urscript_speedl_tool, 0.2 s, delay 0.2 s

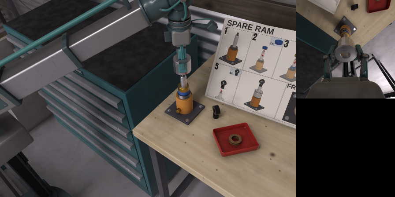R 37 537 693, 0 100 -1, 1 -1 -100, 55. Base. Camera 1646, -9 70 71, 99 13 0

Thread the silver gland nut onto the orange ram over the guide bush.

speedl(in_tool([0.000, -0.001, 0.047, 0.00, 0.00, 0.00]), a=5)
rq_move(133)
set_base([0.000, 0.000, 0.00])
